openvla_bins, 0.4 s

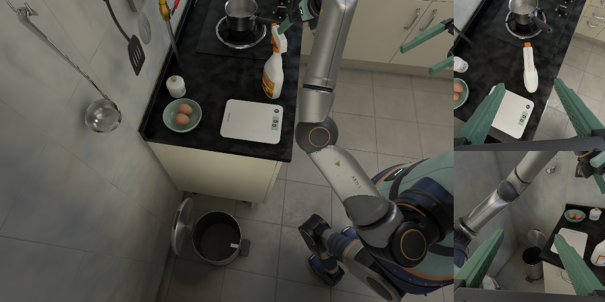R 443 -214 602, -86 48 17, -29 -74 61, 80. L 188 -340 716, -13 -12 98, 95 -29 9, 78. Camera 1680, -4 -44 -90

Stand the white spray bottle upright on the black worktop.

done
